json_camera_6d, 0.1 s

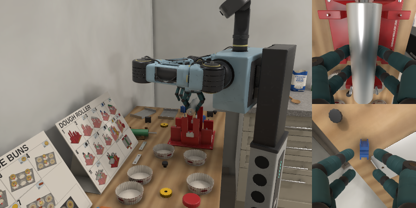R 180 -34 1720, 2 95 32, -74 23 -63, 27, tips 19 -22 131, 19 22 131, -19 22 131, -19 -22 131. L 187 15 1324, 2 95 32, 96 7 -26, 30, tips 19 22 129, 19 -23 130, -19 -24 131, -19 22 130. Base. Camera 612, -2 -95 -32
{"right": {"position": [0.180, -0.034, 1.720], "rotation": [0.673, 0.221, -0.706, -0.739, 0.227, -0.634], "gripper": 0.027, "thumb": [0.019, -0.022, 0.131], "index": [0.019, 0.022, 0.131], "middle": [-0.019, 0.022, 0.131], "ring": [-0.019, -0.022, 0.131]}, "left": {"position": [0.187, 0.015, 1.324], "rotation": [0.269, -0.312, 0.911, 0.963, 0.070, -0.261], "gripper": 0.030, "thumb": [0.019, 0.022, 0.129], "index": [0.019, -0.023, 0.130], "middle": [-0.019, -0.024, 0.131], "ring": [-0.019, 0.022, 0.130]}, "base": [0.000, 0.000, 0.000]}

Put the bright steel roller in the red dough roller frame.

{"right": {"position": [0.180, -0.031, 1.721], "rotation": [0.670, 0.222, -0.708, -0.742, 0.226, -0.631], "gripper": 0.027, "thumb": [0.019, -0.022, 0.131], "index": [0.019, 0.021, 0.131], "middle": [-0.019, 0.021, 0.131], "ring": [-0.019, -0.021, 0.131]}, "left": {"position": [0.187, 0.016, 1.325], "rotation": [0.265, -0.312, 0.912, 0.964, 0.069, -0.257], "gripper": 0.015, "thumb": [0.019, -0.003, 0.118], "index": [0.019, 0.019, 0.105], "middle": [-0.019, 0.018, 0.105], "ring": [-0.019, -0.018, 0.106]}, "base": [0.000, 0.000, -0.001]}
